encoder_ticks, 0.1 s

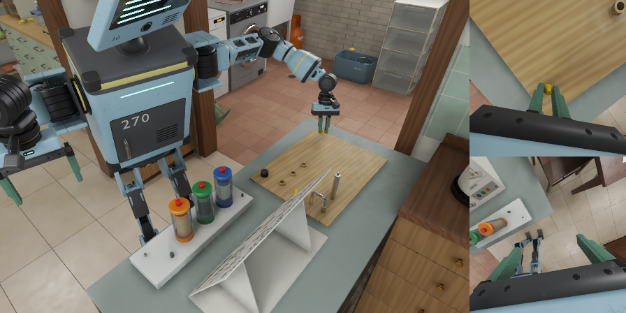R joints 132 65 -83 113 -69 111 -127, 392 -331 1184, 0 0 -100, 0 -100 0, 110. L joints 110 104 -116 81 111 -58 -68, 279 688 861, 23 -17 -96, -58 -81 0, 17. Torso joints 464. Base. Camera 1023 -264 1650, -65 42 -63, 56 83 -2
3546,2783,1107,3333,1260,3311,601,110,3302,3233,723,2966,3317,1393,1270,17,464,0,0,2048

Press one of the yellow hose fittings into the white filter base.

3536,2783,1101,3333,1254,3304,597,110,3322,3256,723,3076,3246,1384,1325,7,467,0,0,2048
